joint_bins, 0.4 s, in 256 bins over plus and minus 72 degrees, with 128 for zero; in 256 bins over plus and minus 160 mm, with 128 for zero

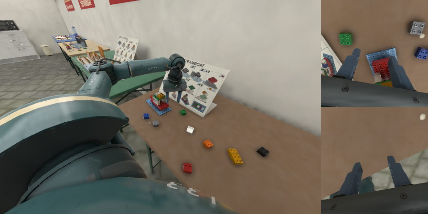R joints 112 89 -113 128 90 -89 -123, 321 -365 883, 0 0 -100, -30 -95 0, 48. L joints 86 66 -83 95 -92 94 84, 466 374 896, 0 0 -100, -81 59 0, 53. Torso joints 320. Base. Head 47 40. Camera 87 63 1257, 52 56 -64, 74 -68 0

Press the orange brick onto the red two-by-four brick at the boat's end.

128 128 128 128 128 128 128 111 123 109 125 141 123 123 98 122 128 128 128 128 128 128
